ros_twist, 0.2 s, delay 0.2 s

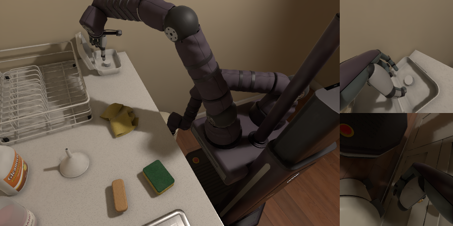R 352 268 403, 48 17 -86, -86 30 -42, 0, tips 22 47 89, 15 43 141, 6 35 80, -9 32 70, -23 31 62. L 597 508 987, 9 3 -100, -97 24 -8, 33, tips 15 -7 140, 15 -76 141, 7 -35 80, -8 -32 70, -22 -32 63. Camera -298 639 1570, 56 -34 -75, -43 -90 9

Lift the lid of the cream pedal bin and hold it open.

right_twist: {linear: {x: 0.080, y: 0.001, z: -0.111}, angular: {x: 0.02, y: 0.01, z: -0.05}}
right_gripper: {position: 0.000}
right_thumb: {thumb_x: 0.000, thumb_y: 0.000, thumb_z: 0.000}
right_index: {index_x: 0.000, index_y: 0.000, index_z: 0.000}
right_middle: {middle_x: 0.000, middle_y: 0.000, middle_z: 0.000}
right_ring: {ring_x: 0.000, ring_y: 0.000, ring_z: 0.000}
right_little: {little_x: 0.000, little_y: 0.000, little_z: 0.000}
left_twist: {linear: {x: 0.002, y: 0.002, z: -0.083}, angular: {x: 0.00, y: 0.00, z: 0.00}}
left_gripper: {position: 0.033}
left_thumb: {thumb_x: 0.000, thumb_y: 0.000, thumb_z: 0.000}
left_index: {index_x: 0.000, index_y: 0.000, index_z: 0.000}
left_middle: {middle_x: 0.000, middle_y: 0.000, middle_z: 0.000}
left_ring: {ring_x: 0.000, ring_y: 0.000, ring_z: 0.000}
left_little: {little_x: 0.000, little_y: 0.000, little_z: 0.000}
